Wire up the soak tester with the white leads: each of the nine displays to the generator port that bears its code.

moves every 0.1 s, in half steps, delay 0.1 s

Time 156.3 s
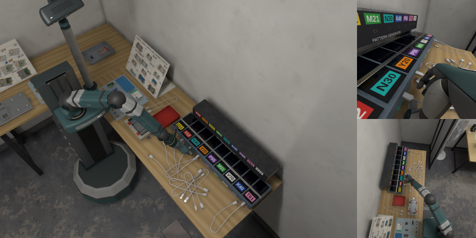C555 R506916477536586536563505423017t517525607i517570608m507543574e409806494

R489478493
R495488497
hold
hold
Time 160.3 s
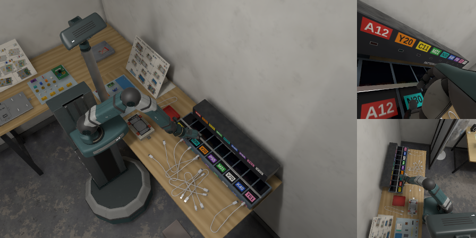C555 R513906495514598515599487493017t517524607i517570608m507543574e434782478

R421498619478450495500
R414500616477448493500
R409500610477448493500
R403500605478446492500
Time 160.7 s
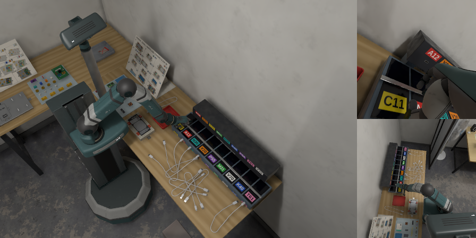C555 R497905517514599503594486532017t517524607i517570608m507543574e428778490

R396498600478446489500
R390500596477444488500
R386500588477442488500
R380502580476440486500
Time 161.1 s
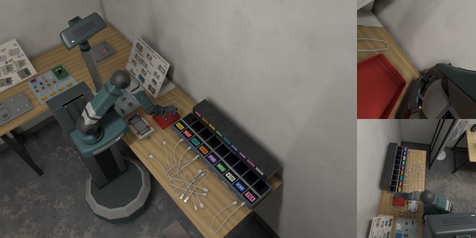C555 R476905536523597493573487567017t517524607i517570608m507543574e420774501

R375502574479440484500
R378506566480442482500
R388516558482446484500
R402530551485452484500
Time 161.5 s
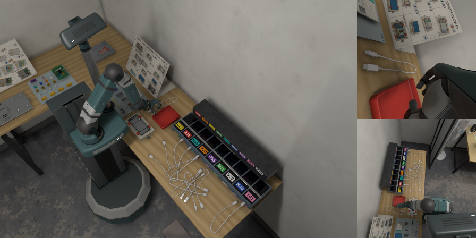C555 R453906549539592491538493592017t517524607i517570608m507543574e411772511

R419544546487458487500
R441552538492468491500
R460550533495478494500
R475538523497486497500
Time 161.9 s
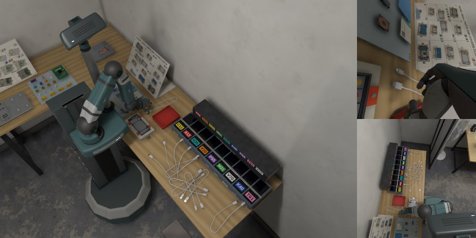C555 R439914557549587495511499599017t517524607i517570608m507543574e407778522

R484526515499492498500
hold
R495504504
hold
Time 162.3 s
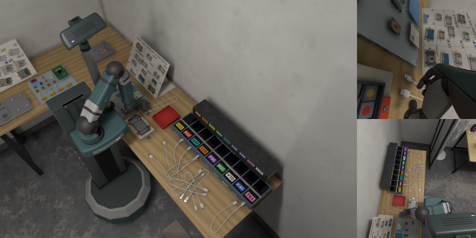C555 R437919560550587497507500600017t517524607i517570608m507543574e408783527

hold
hold
R503506500t500501499i500499499
R507514502t501503499i501497499m500500499
R510522502t500501500i500499500m500500501
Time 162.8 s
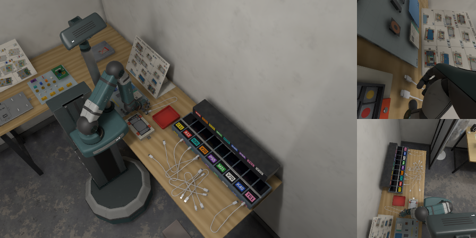C555 R436919560550587497507500600017t517524607i517570608m507543574e408784527

R511526504t500503499i500498499m500500499
R506526501500500500500t500500501i500500501m500500501
R501524502
R500516500i500501501
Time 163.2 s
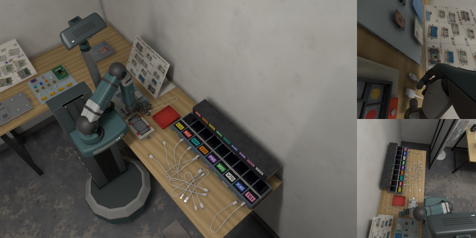C555 R438925561550587496507500600013t517527606i517568608m507543574e411790530

R500510500t500499500
R500504500
hold
hold
